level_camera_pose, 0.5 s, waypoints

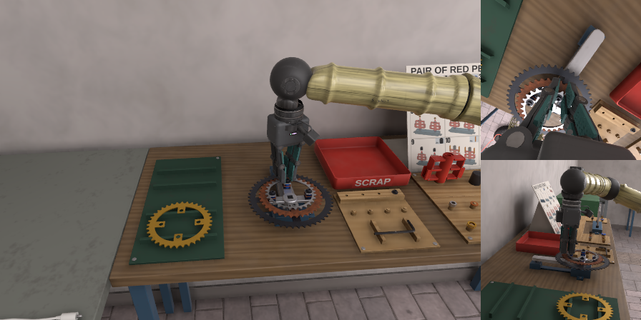R 99 463 661, 0 100 1, 94 0 34, 15. Camera 558, -1 55 84, 100 2 0
R525616415500600501594500534015

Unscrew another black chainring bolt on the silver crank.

R528616415500600500577500436015
